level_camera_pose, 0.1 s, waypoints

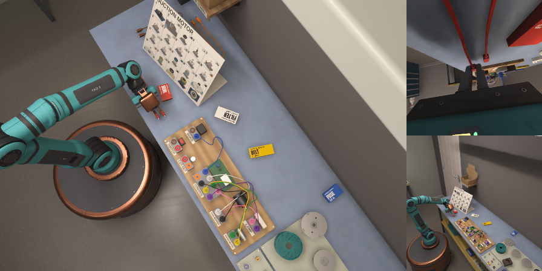R -233 1237 397, 43 63 -64, 83 0 56, 11. Base. Camera 1268, -1 97 23, 100 1 0
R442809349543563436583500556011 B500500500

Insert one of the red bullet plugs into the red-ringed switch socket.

R442795350532572438589500545000 B501501500
